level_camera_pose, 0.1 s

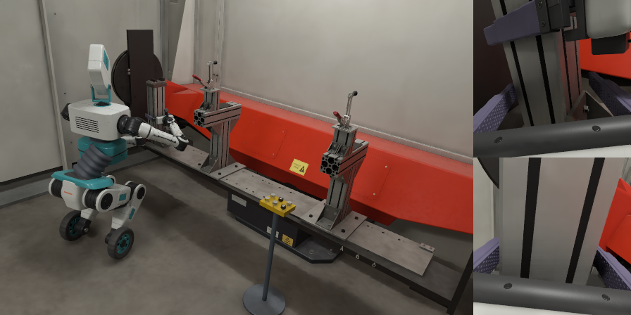R -554 824 2554, -63 1 77, 77 0 63, 128. L -535 915 2497, 21 -2 98, 98 0 -21, 128. Base. Camera 1043, 3 41 91, 100 -7 0
R361706889437501577577500563128 L366729874521498598598500479128 B500500500

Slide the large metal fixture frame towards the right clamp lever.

R371705893443500582582499557128 L373729873530498595595499470128
